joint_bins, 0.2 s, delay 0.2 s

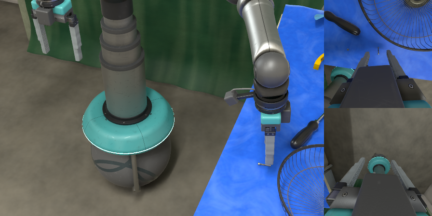R joints 103 10 -97 87 -77 86 -104, 398 52 200, 0 0 -100, 0 -100 0, 80. L joints 68 61 -72 41 78 -80 82, 406 575 58, -2 12 -99, 97 22 1, 52. Torso joints 188. Camera 1119 605 823, -68 -28 -68, -36 93 -2

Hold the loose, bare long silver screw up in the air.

128 128 128 128 128 128 128 255 125 124 129 120 129 132 120 66 128
